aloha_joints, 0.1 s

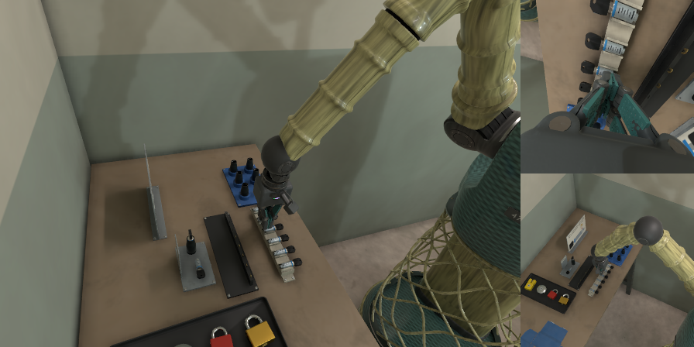R joints 142 -1 -19 114 8 -30 85, 649 -406 57, -4 -13 -99, 96 -28 0, 0. Torso joints 542. Base. Camera 1059 39 676, -51 -60 -61, -80 59 9
[2.475, -0.011, -0.326, 1.989, 0.134, -0.522, 1.487, 0.00, 0.542, 0.000, 0.000, 0.000]

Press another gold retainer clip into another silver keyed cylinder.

[2.472, -0.010, -0.326, 1.988, 0.135, -0.519, 1.486, 0.00, 0.542, 0.000, 0.000, 0.000]
